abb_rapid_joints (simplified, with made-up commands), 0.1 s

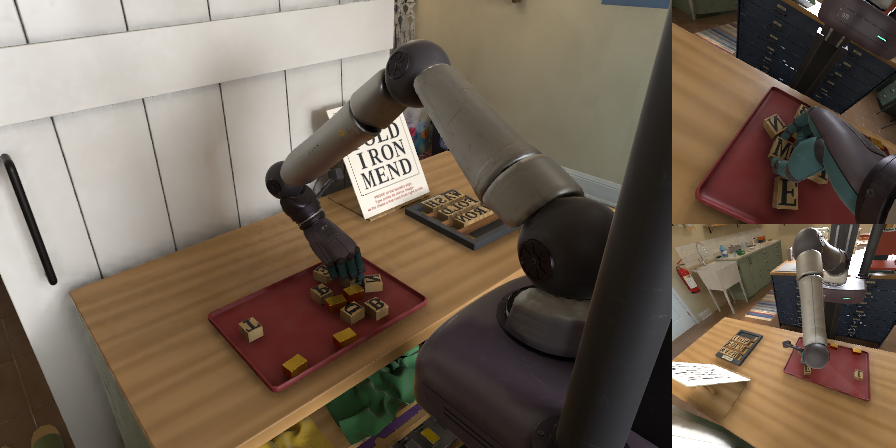R joints 13 68 28 70 147 -89 25, 512 -39 28, 0 -25 -97, -100 -3 1, 18, tips 15 24 124, 15 70 125, 6 44 72, -10 40 64, -21 39 57. Torso joints 747. Base. Camera -162 501 636, 70 -52 -49, -62 -79 -3
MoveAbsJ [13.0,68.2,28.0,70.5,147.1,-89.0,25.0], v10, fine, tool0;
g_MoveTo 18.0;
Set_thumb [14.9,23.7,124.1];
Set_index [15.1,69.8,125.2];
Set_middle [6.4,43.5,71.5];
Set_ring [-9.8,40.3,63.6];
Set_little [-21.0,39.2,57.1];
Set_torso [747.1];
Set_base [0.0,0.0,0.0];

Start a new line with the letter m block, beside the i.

MoveAbsJ [13.3,66.8,28.3,71.0,147.4,-89.8,24.9], v60, fine, tool0;
g_MoveTo 3.0;
Set_thumb [15.8,37.2,121.2];
Set_index [17.1,55.8,122.2];
Set_middle [6.4,43.5,68.5];
Set_ring [-9.8,40.4,60.6];
Set_little [-20.0,39.2,55.1];
Set_base [-0.1,-0.2,0.0];
